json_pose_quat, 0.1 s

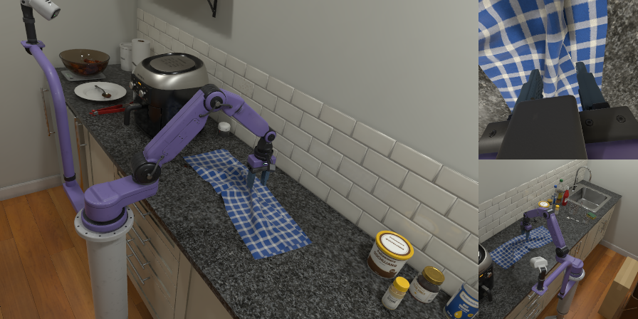R 549 -81 70, 2 0 -100, 98 -20 2, 49. Camera -245 -765 809, 60 60 -53, 77 -62 16
{"arm": {"position": [0.549, -0.081, 0.070], "rotation": [0.007, 0.775, 0.631, 0.006], "gripper": 0.049}}

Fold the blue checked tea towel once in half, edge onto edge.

{"arm": {"position": [0.548, -0.085, 0.070], "rotation": [0.001, 0.778, 0.629, -0.001]}}
